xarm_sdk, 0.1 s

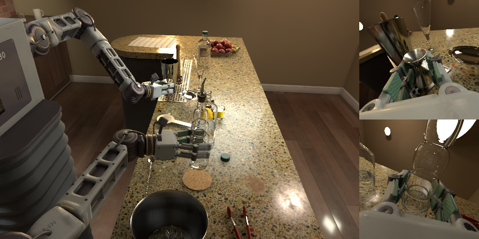R 639 85 152, 96 26 -8, 26 -96 0, 60. L 456 636 79, 51 83 -23, 85 -53 -1, 38. Camera 624 -573 644, -7 85 -53, 100 9 1
right.set_servo_cartesian([638.9, 85.3, 151.7, 178.9, -85.1, 16.4])
right.set_gripper_position(457)
left.set_servo_cartesian([455.6, 636.1, 79.0, -177.7, -76.6, 55.8])
left.set_gripper_position(289)

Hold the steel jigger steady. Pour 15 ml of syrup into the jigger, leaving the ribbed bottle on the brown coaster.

right.set_servo_cartesian([638.4, 85.2, 137.0, 176.5, -85.0, 18.7])
right.set_gripper_position(383)
left.set_servo_cartesian([455.3, 642.6, 78.8, -177.6, -76.6, 56.7])
left.set_gripper_position(231)
